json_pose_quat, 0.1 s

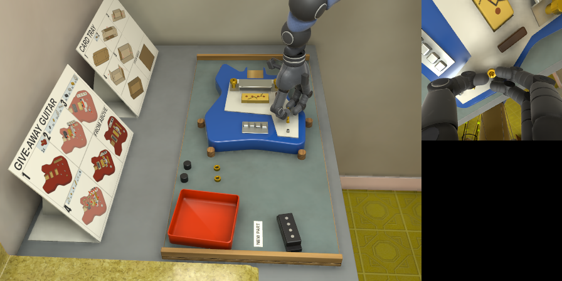R 679 -296 60, -1 0 -100, -42 -91 0, 5, tips 0 -17 159, 15 15 160, -15 7 159. Base. Camera 490 762 911, 29 -68 -67, -93 -35 -5
{"arm": {"position": [0.679, -0.296, 0.060], "rotation": [0.001, 0.976, -0.217, -0.006], "gripper": 0.005, "thumb": [0.000, -0.017, 0.159], "index": [0.015, 0.015, 0.160], "middle": [-0.015, 0.007, 0.159]}, "base": [0.000, 0.000, 0.000]}

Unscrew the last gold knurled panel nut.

{"arm": {"rotation": [0.000, 0.968, -0.251, -0.007], "gripper": 0.012, "thumb": [0.000, -0.021, 0.159], "index": [0.015, 0.019, 0.160], "middle": [-0.015, 0.012, 0.159]}}
